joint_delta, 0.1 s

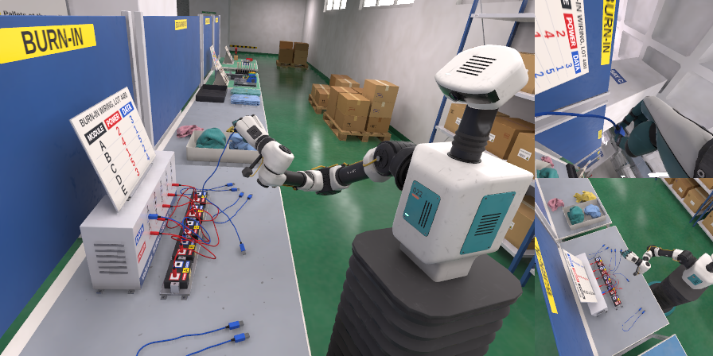R joints 5 52 120 -49 -86 35, 382 -547 1272, 4 -97 -25, 56 -18 81, 2, tips 16 35 124, 16 59 125, 7 45 62, -10 43 55, -22 42 50. Torso joints 402. Base. Camera 642 489 1619, -31 -84 -44, -95 31 8

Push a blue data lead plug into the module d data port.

R503495456552496633498t501514495i503486495m500500501r500500500l500500501 B500500500
